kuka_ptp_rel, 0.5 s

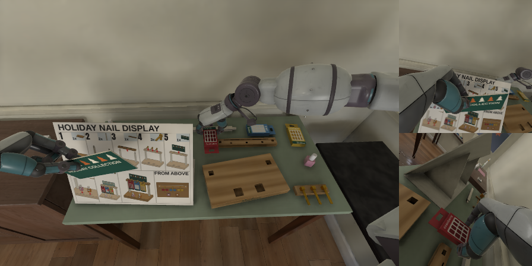R joints 93 69 -90 113 87 -36 -36, 633 -258 856, 18 -4 -98, 33 95 2, 34, tips 21 19 153, 22 91 155, 9 55 80. L joints 39 79 -23 137 83 -36 54, 511 166 1061, -14 -72 -68, -98 18 1, 0, tips 22 -51 153, 25 -69 154, 9 -56 79. Torso joints 473. Base. Camera 191 -29 1430, 60 -25 -76, -38 -92 0

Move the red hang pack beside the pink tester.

R: PTP_REL {A1 -4.17, A2 12.33, A3 2.81, A4 2.37, A5 14.51, A6 -1.39, A7 -20.49}
R: GRIP(18.5)
L: PTP_REL {A1 -0.04, A2 0.05, A3 0.01, A4 -0.04, A5 0.10, A6 0.07, A7 -0.10}
